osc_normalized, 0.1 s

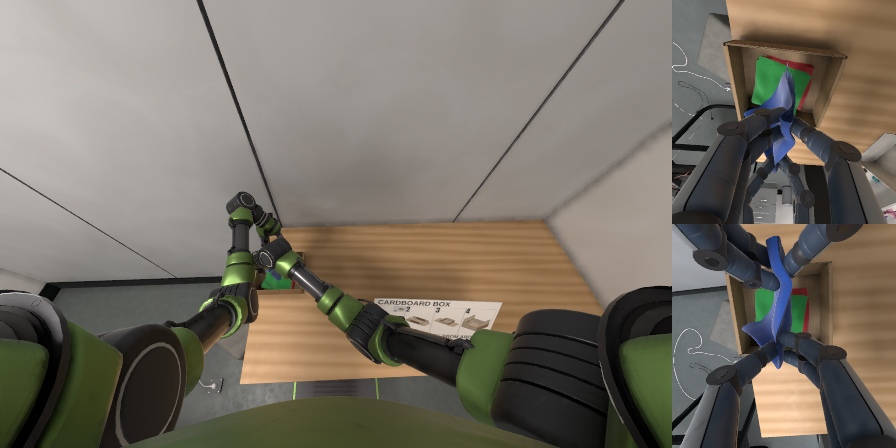R 460 250 201, 23 0 -97, 2 -100 0, 0, tips 0 -13 146, 12 3 148, -12 4 146. L 543 253 201, -23 -1 -97, 2 -100 0, 0, tips 0 13 146, 12 -5 147, -12 -4 148. Base. Camera 106 2 1020, 56 0 -83, -1 -100 0

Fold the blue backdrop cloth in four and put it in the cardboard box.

[0.000, 0.000, 0.000, 0.000, 0.000, 0.000, 1.00, 0.000, 0.000, 0.000, 0.000, 0.000, 0.000, 0.000, 0.000, 0.000, 0.000, 0.000, 0.000, 0.000, 0.000, 0.000, 1.00, 0.000, 0.000, 0.000, 0.000, 0.000, 0.000, 0.000, 0.000, 0.000, 0.000, 0.000, 0.000]
